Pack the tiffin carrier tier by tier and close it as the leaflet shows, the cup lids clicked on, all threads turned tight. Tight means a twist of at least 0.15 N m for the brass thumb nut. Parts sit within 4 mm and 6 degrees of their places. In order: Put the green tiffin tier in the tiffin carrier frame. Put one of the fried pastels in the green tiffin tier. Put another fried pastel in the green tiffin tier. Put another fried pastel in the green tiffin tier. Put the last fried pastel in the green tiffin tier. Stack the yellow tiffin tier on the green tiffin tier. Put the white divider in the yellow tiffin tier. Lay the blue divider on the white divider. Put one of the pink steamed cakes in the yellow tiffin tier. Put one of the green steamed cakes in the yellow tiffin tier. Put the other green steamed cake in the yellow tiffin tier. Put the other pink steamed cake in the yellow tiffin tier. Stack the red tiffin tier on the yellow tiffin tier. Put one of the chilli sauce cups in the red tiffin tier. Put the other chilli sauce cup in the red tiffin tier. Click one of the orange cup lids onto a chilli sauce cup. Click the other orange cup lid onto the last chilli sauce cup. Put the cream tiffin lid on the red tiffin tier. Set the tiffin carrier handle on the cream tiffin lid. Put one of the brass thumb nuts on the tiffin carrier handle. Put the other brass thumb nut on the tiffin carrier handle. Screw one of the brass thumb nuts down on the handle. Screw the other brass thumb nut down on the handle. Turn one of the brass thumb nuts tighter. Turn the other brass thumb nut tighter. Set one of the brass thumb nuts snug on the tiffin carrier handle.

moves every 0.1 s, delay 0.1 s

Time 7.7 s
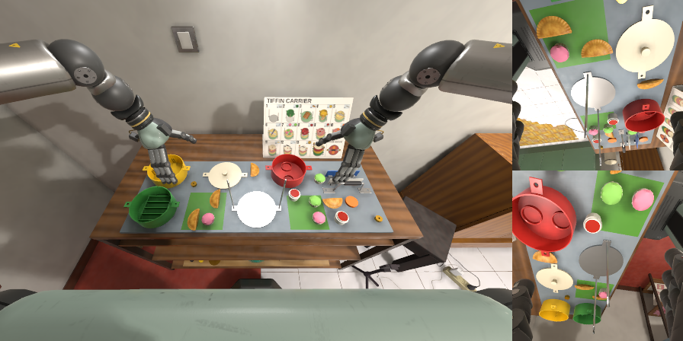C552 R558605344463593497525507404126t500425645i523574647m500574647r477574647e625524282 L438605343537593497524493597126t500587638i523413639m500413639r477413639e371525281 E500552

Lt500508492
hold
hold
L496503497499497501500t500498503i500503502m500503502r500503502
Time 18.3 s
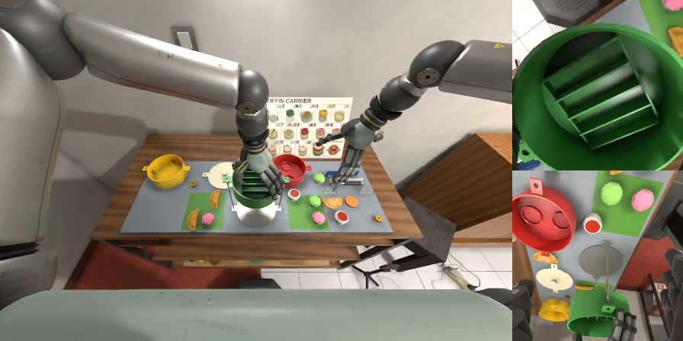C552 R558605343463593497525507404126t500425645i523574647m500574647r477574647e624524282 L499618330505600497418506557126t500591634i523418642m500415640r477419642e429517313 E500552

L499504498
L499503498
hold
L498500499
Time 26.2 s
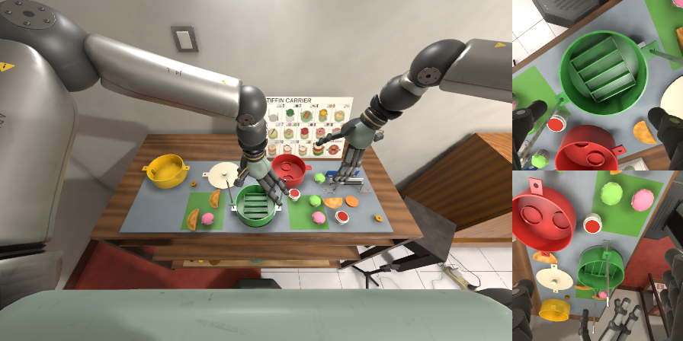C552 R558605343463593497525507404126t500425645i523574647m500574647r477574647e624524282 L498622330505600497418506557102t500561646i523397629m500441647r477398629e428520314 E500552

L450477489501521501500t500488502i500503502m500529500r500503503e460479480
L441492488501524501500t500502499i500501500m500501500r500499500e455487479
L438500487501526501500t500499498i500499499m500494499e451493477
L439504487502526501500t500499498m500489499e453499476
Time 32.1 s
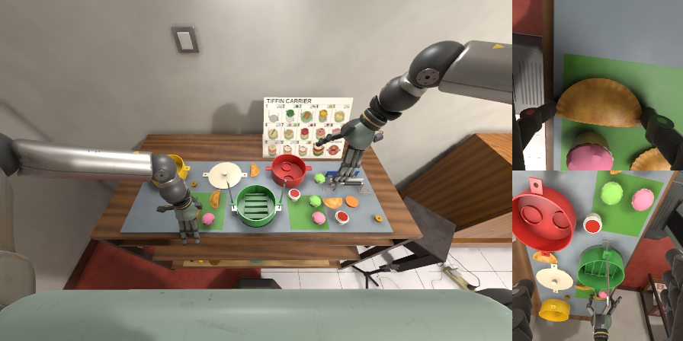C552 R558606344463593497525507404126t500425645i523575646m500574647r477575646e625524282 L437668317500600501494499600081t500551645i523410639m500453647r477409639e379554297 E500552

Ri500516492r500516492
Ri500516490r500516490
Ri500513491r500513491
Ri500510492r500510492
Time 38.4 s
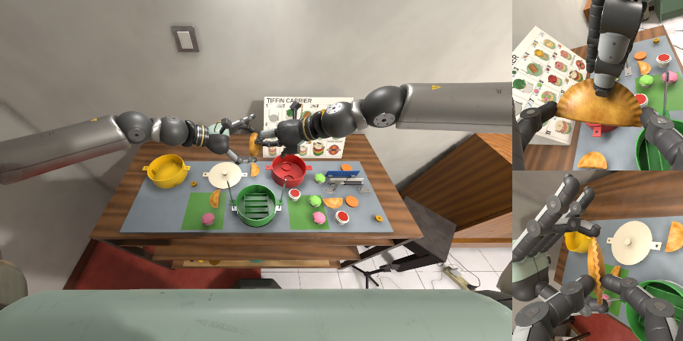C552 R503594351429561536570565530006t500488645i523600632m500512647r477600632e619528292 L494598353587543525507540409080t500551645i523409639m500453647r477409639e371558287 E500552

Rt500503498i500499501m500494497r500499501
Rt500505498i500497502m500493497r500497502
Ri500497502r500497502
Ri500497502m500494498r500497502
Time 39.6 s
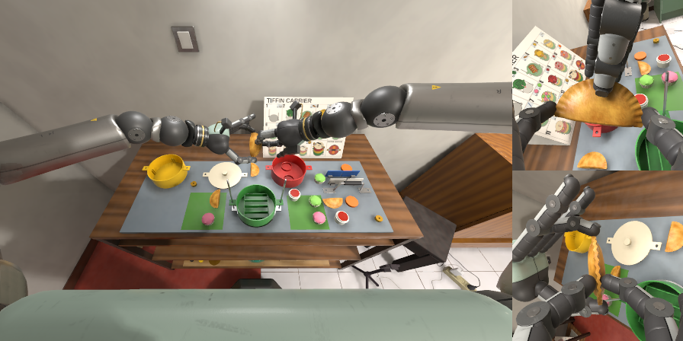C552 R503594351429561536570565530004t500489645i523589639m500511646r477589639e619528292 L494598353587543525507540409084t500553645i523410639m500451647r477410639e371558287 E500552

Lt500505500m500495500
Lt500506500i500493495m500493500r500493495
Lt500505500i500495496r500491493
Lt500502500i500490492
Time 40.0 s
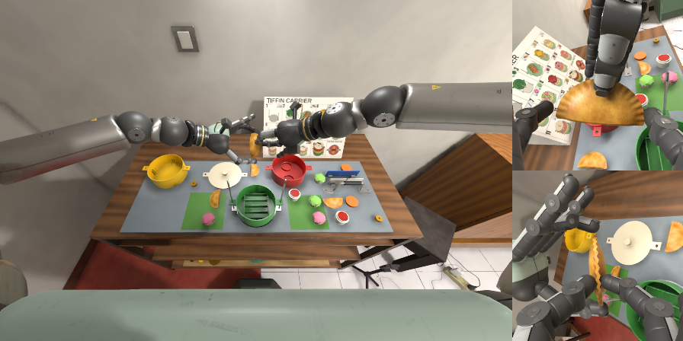C552 R503594351429561536570565530004t500489645i523589639m500511646r477589639e619528292 L494598353587543525507540409093t500557645i523408638m500446647r477407638e371558287 E500552

Li500492493r500493494
Li500493494r500496497
L498498498r500496497
L493495496i500498498r500496496
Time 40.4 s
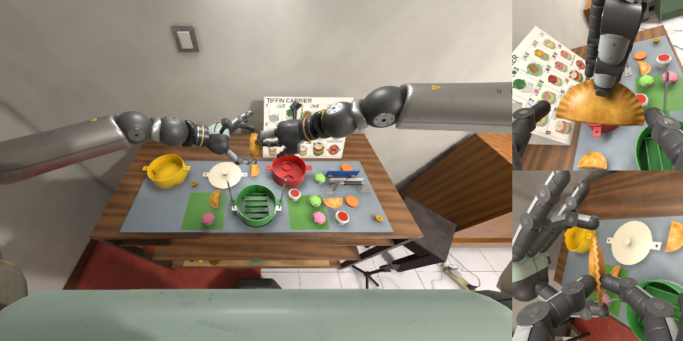C552 R503594351429561536570565530004t500489645i523589639m500511646r477589639e619528292 L494598353587543525507540409096t500558645i523399631m500444647r477401633e371558287 E500552

R502497497 L485492494502501501500r500497497
R506493495 L476489492504503502500r500496497
R509490492498502499500 L474491492509508505500r500497498e489487485
R511489488493506498500 L478496494516513510500r500497497
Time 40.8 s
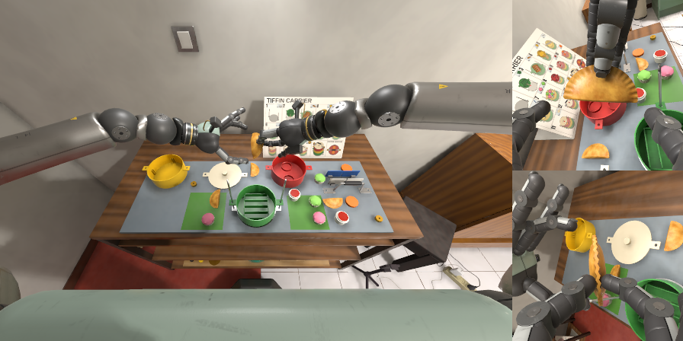C552 R504593350429561536570565529004t500489645i523589639m500511646r477589639e620528290 L486595350586544525503544410096t500558645i523398629m500444647r477399631e367556282 E500552

R508493486486511497500 L482500497522517513500
R501499486479516495500 L483502498524519514500r500498498
R495503486475519494500 L483503498525520514500
R493504485474520493500 L482503497525521514500
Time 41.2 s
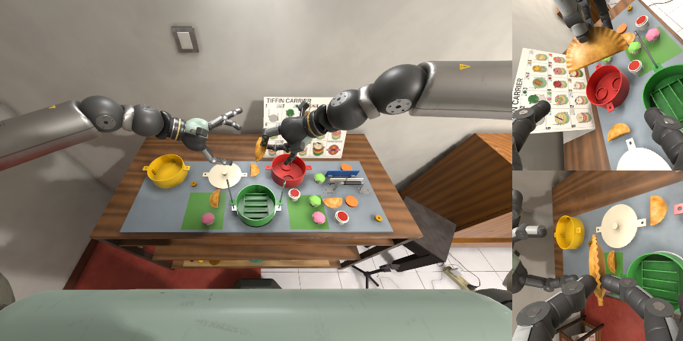C552 R506591345439573532577564500004t500489645i523589639m500511646r477589639e618522290 L477596350583553519472568433096t500558645i523398629m500444647r477400631e365551280 E500552

R493503484474522492500 L482502496525522514500
R494500484476523491500e464475515 L483502496524522514500
R495499485478525491500e462476513 L484502496523523513500e502486502
R495499485479526490500 L484502496523524512500e503486502
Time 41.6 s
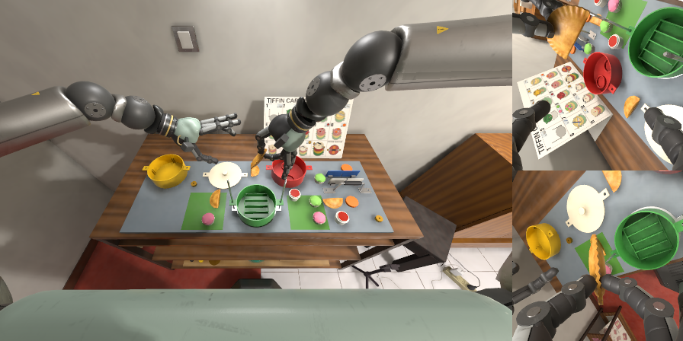C552 R504592338457588519575546453004t500489645i523589639m500511646r477589639e605512296 L470597348576563514441577475096t500558645i523398629m500444647r477399631e365546279 E500552

R494500485480526489500 L484502497523525512500
R494503485482527487500 L484503497522526512500
R494516485485526487500 L484503497521526512500
R495535486488524488500 L483503497520527512500
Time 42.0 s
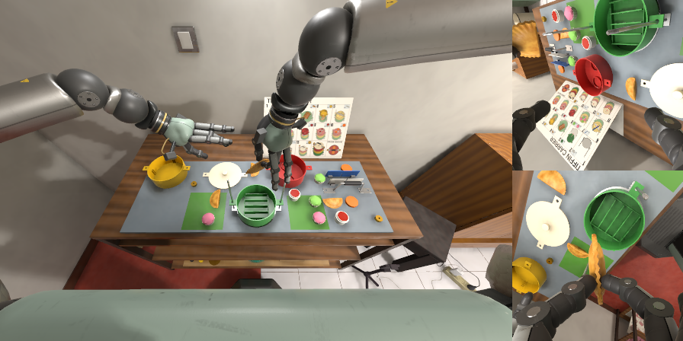C552 R502594332478597506553517417004t500489645i523589639m500511646r477589639e589505301 L462599347569572510428565524096t500558645i523398629m500444647r477399631e366542279 E500552

R496550488490522488500 L484502497519528511500
R497555490492520488500 L485502497518528510500e505486504
R497558489493519489500 L484502497518529510500
R497558489493519489500e463533519 L484502496517530509500
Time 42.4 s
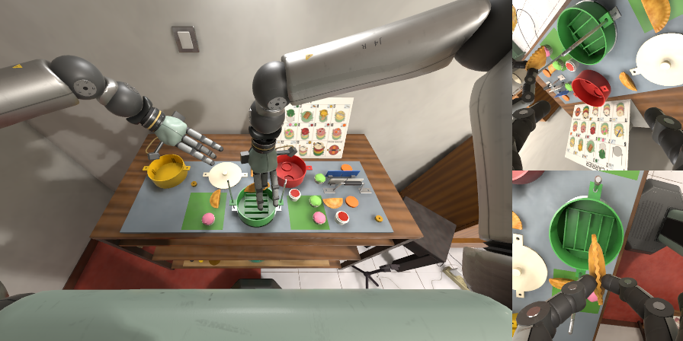C552 R500616327497600496525496403004t500489645i523589639m500511646r477589639e572513311 L455601346560580505439541568096t500558645i523398629m500444647r477399631e367537280 E500552

R497552490494517491500 L485503496516530509500
R498545492496513493500 L484502496515531508500
R500539495498508496500 L485502496514531508500
R501535497499503498500 L485502497514532508500e509485506
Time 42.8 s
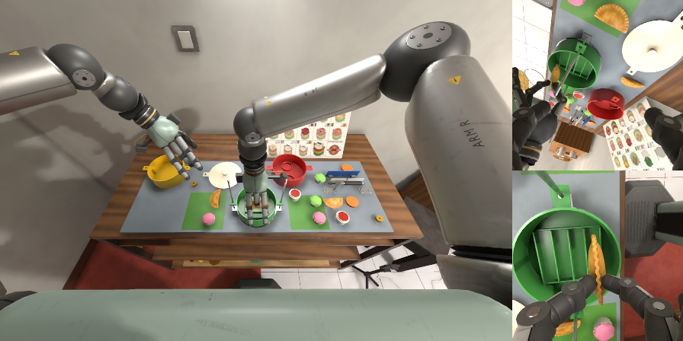C552 R499638323508599487501487401004t500489645i523589639m500511646r477589639e558527318 L447602345550586499474516595096t500558645i523398629m500444647r477399631e370532281 E500552

R501528498 L486502497513530508500e508485505
R501520499 L487502496511526507500e506488503
R501511499 L490501496509520505500
L494500497506513504500
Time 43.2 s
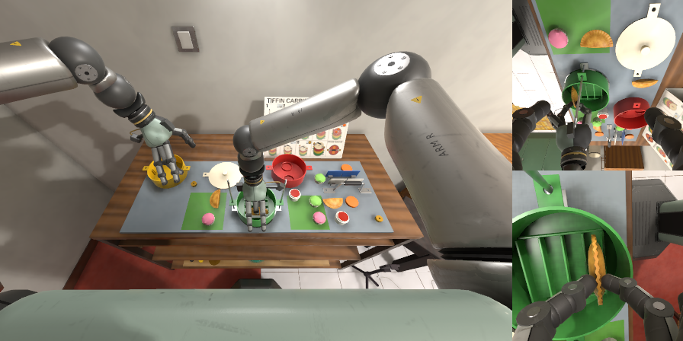C552 R499649323508599486500486401004t500489645i523589639m500511646r477589639e554536320 L440604343540592497515497599096t500558645i523398629m500444647r477399631e372526282 E500552

L498500498503507502500
L501499499501503501500
hold
L501499499
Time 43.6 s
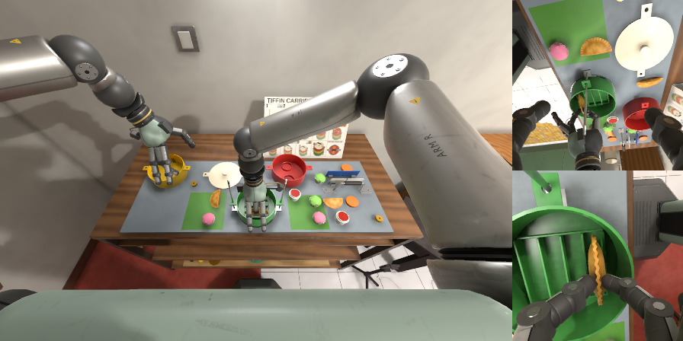C552 R499650323508599486500486401004t500489645i523589639m500511646r477589639e554537320 L439604343537593497524493597096t500558645i523398629m500444647r477399631e372525282 E500552

hold
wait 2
R502499499 L502499498
hold
L502499499
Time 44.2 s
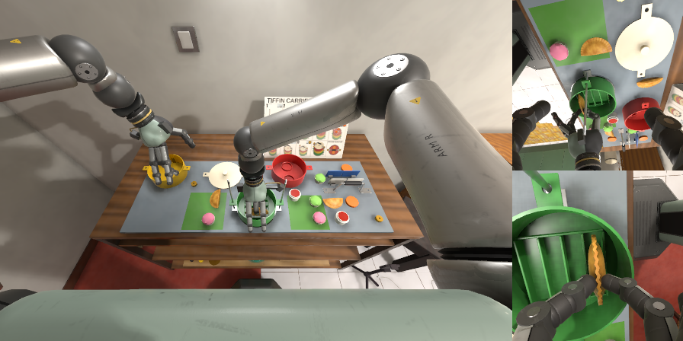C552 R499650323508599486500486401004t500489645i523589639m500511646r477589639e554537320 L439604343537593497524494597096t500558645i523398629m500444647r477399631e373525282 E500552

hold
hold
R501500499500501500500
R500501499500501501500
R500502499500501502500
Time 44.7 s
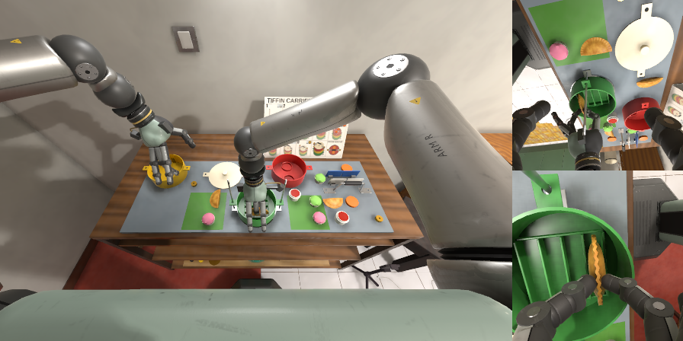C552 R499650323508599486499486401004t500489645i523589639m500511646r477589639e554537320 L439604343537593497524494597096t500558645i523398629m500444647r477399631e373525282 E500552

R500502499500501502500
R501502499500501502500
R501503499
R501504499
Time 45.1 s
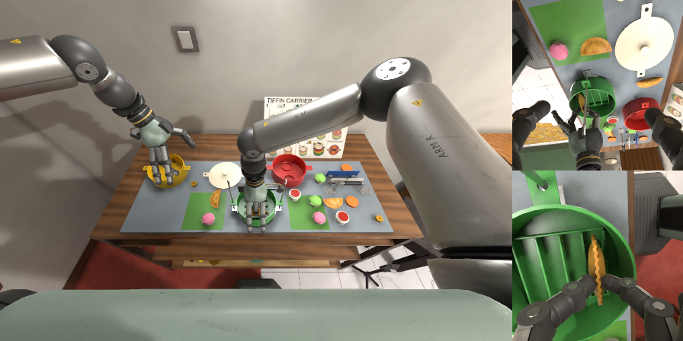C552 R499651323505599486498486401004t500489645i523589639m500511646r477589639e556538320 L439604343537593497524494597096t500558645i523398629m500444647r477399631e373525282 E500552

R500505499
R500505499
R501504499
R501504499
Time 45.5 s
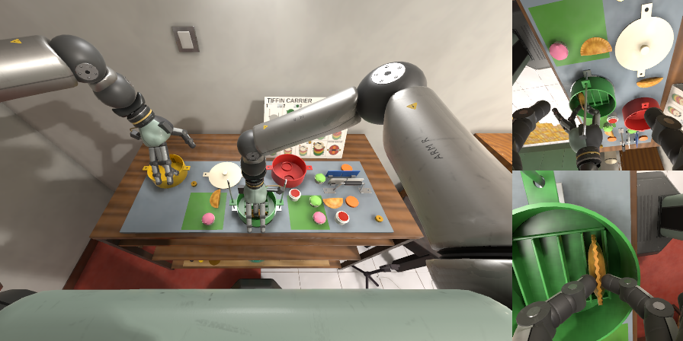C552 R499654323505599486498486401004t500489645i523589639m500511646r477589639e556540321 L439604343537593497524494597096t500558645i523398629m500444647r477399631e373525282 E500552

R501504499
R501505499
R501505499
R501504499
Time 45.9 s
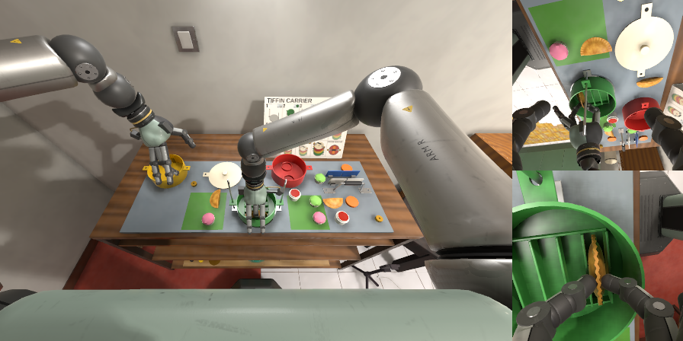C552 R499656323505599486498486401004t500489645i523589639m500511646r477589639e555541321 L439604343537593497524494597096t500558645i523398629m500444647r477399631e372525282 E500552

hold
hold
R502500498t500503499m500495498
Rt500501500m500498500
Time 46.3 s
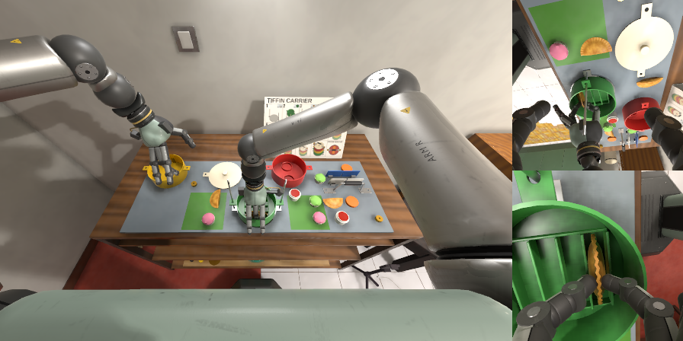C552 R499657323505599486498486401004t500490645i523589639m500511646r477589639e555542321 L439604343537593497524494597096t500558645i523398629m500444647r477399631e373525282 E500552

R501496498t500499500m500501500
R501491499
R501485499t500499500
R501481499t500498500m500502500
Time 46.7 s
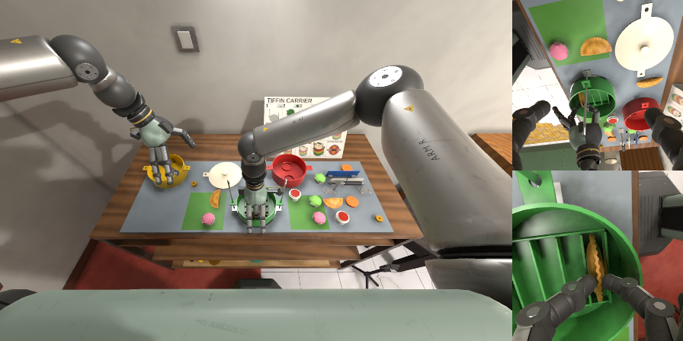C552 R499654323505599486498486401005t500489645i523589639m500512647r477589639e555541321 L439604343537593497524494597096t500558645i523398629m500444647r477399631e373525282 E500552

R500476499t500495500i500506496m500503500r500506496
R501474499i500510493r500510493
R501478499i500510493r500510493e502484497
R501486498i500508494r500508494
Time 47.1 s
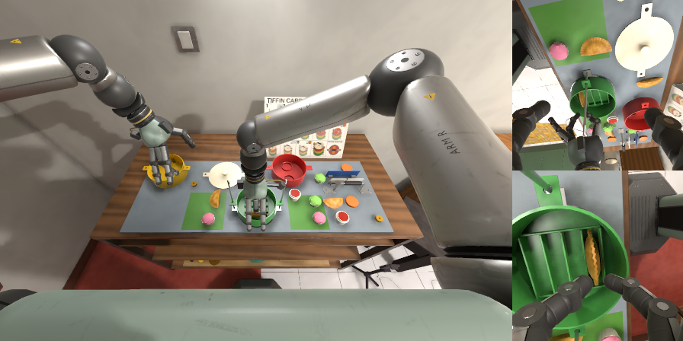C552 R499644323505599486498486401012t500485645i523596635m500514647r477596635e558535320 L439604343537593497524494597096t500558645i523398629m500444647r477399631e373525282 E500552

R501493499i500505496r500505496
R501497499
hold
Ri500501499r500501499
R501499499t500498500m500501500 L502500499
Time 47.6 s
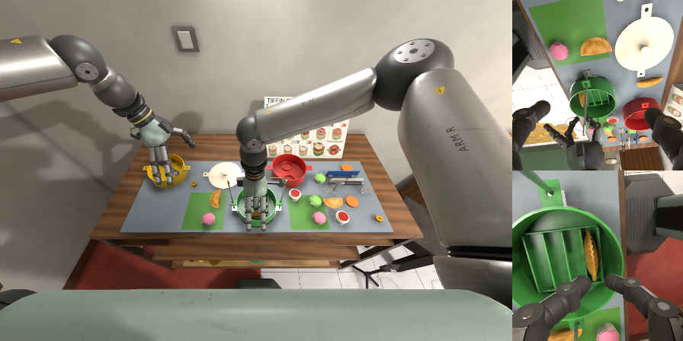C552 R499642323505599486498486401013t500484645i523602630m500515647r477602630e558532319 L439604343537593497524494597096t500558645i523398629m500444647r477399631e373525282 E500552

R501493499t500495500m500505500 L505503501
R501485499t500491500m500508500 L510507505500499501500
R501472500t500489500m500511500 L520514512499497502500
R502461499t500488500m500512500 L529522517499495503500
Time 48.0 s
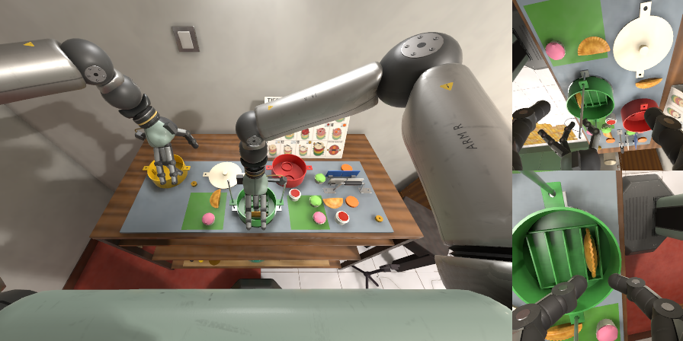C552 R499638323505599486498486401024t500479645i523602629m500520647r477602629e559530319 L442606345537593497523494597096t500558645i523398629m500444647r477399631e374525284 E500552

R502448500t500488500m500512500 L537527524499494503500
R502442499t500488500m500512500e506465486 L542526527498493504500
R503438500t500487500m500512500e506462483 L547517531498492504500
R508441501500499501500t500488500m500511500 L550507533499492505500
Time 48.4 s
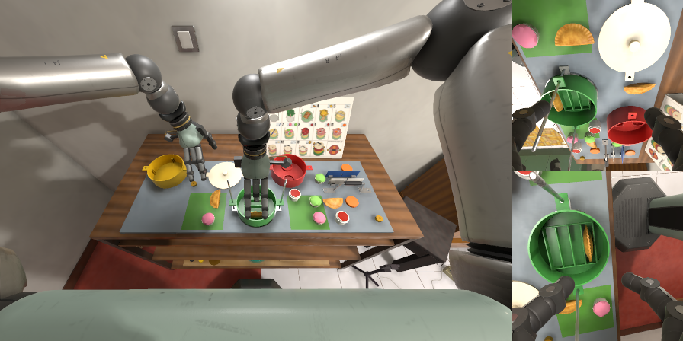C552 R499614323505599486498486401051t500466645i523602629m500534647r477602629e562517314 L458618356532595497514499599096t500558645i523398629m500444647r477399631e387528299 E500552

R524454506501497505500 L550506533499492505500
R543469512502495509500 L550512531499492505500
R555485517502494512500 L541528526500493504500
R559496518503494512500e567508477 L532543520500495503500e546527517
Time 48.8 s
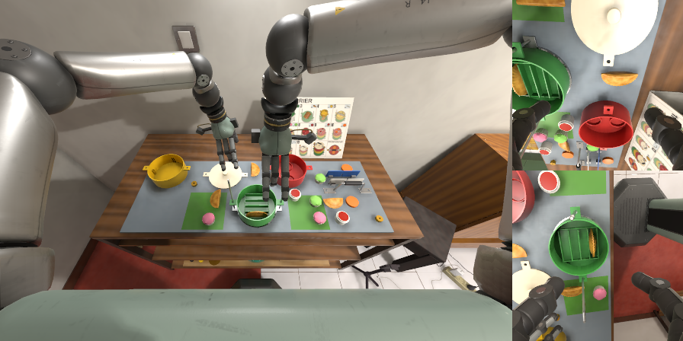C552 R511597327496599488505489401069t500456645i523602629m500543647r477602629e578507306 L479623371526597497503502600096t500558645i523398629m500444647r477399631e413531314 E500552

R559500519504494512500e565513473 L524553517500496502500e544534514
R557501518505493512500e560517470 L521552515500496502500
R557505517505493512500e553521470 L518547513501496502500
R556509517505494512500e545523471 L516539511501497501500
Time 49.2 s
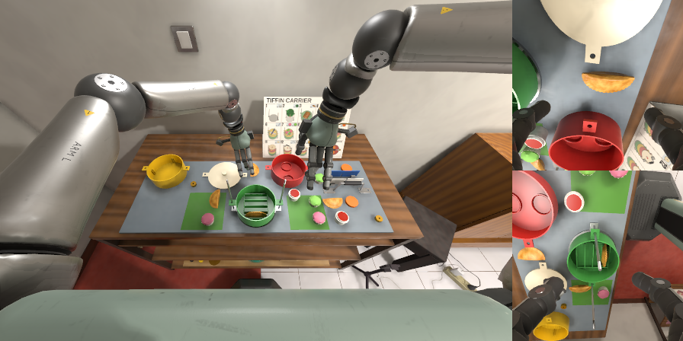C552 R536597335478597493516496401070t500456645i523602629m500543647r477602629e606512294 L489645378522597497496504600096t500558645i523398629m500444647r477399631e432544320 E500552

R550512516505495510500 L511527508501498501500
R541513513504495508500 L506516504
R527510508503496505500 L501507501
R514505504502498503500 L498502499
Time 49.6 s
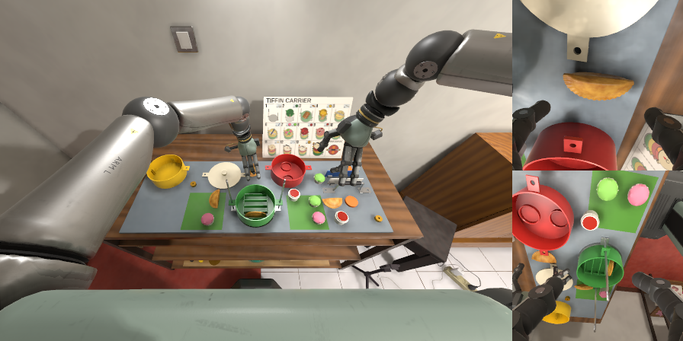C552 R556603342464593496524505403070t500456645i523602629m500543647r477602629e622522283 L494656382521598499494503600096t500558645i523398629m500444647r477399631e444555320 E500552

R505501502
hold
hold
hold
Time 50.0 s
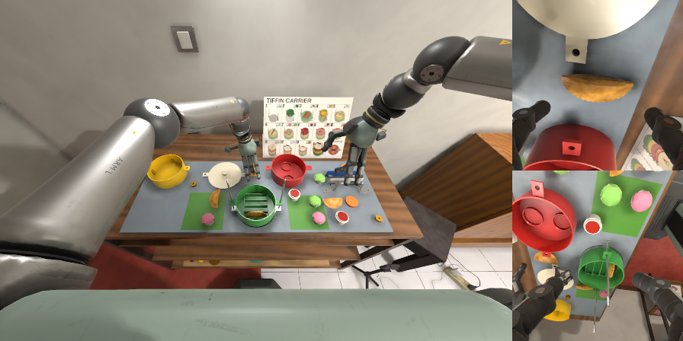C552 R560604344463593497525506403070t500456645i523602629m500543647r477602629e625524281 L494656382521598499493503600096t500558645i523398629m500444647r477399631e445555320 E500552

hold
hold
R497499498 L497499498
L496499498
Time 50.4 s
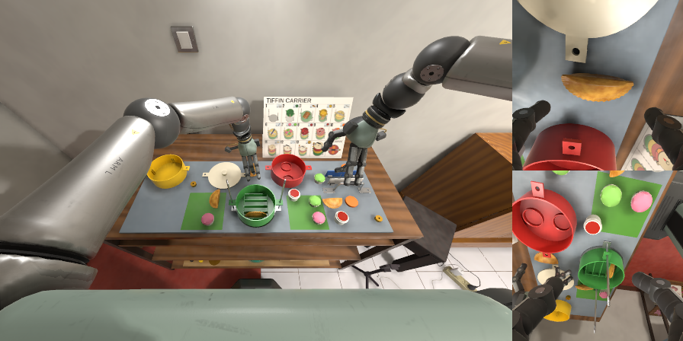C552 R559604344463593497525506403070t500456645i523602629m500543647r477602629e625524281 L494656382521598499494503600096t500558645i523398629m500444647r477399631e445555320 E500552

R498499499
hold
hold
L499503497
L499509496
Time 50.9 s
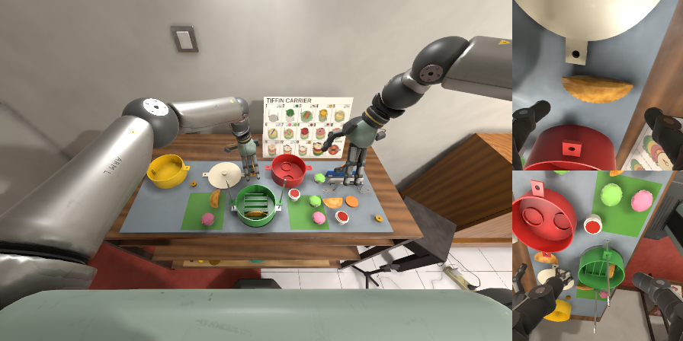C552 R559604344463593497525506403070t500456645i523602629m500543647r477602629e625524281 L493656382521598499494503600096t500558645i523398629m500444647r477399631e444555320 E500552

L499516496
L499520496
L499517497
L499512498
